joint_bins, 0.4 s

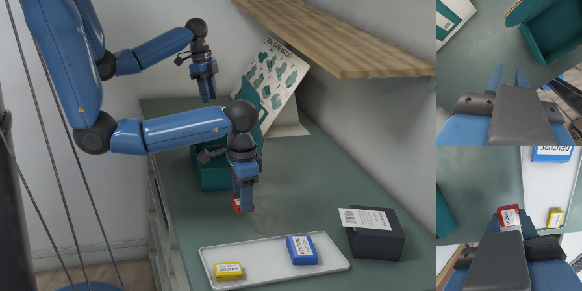R joints 11 6 98 1 -99 -13, 487 -287 100, 9 0 -100, 4 -100 0, 44. L joints 9 11 103 13 -103 -53, 528 240 162, 19 -19 -96, -74 -67 -2, 30. Torso joints 832. Base. Camera 159 -1195 735, 24 86 -45, 97 -25 5

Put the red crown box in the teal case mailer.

79 120 146 123 118 182 106 128 128 128 128 128 128 82 128 128 128 128
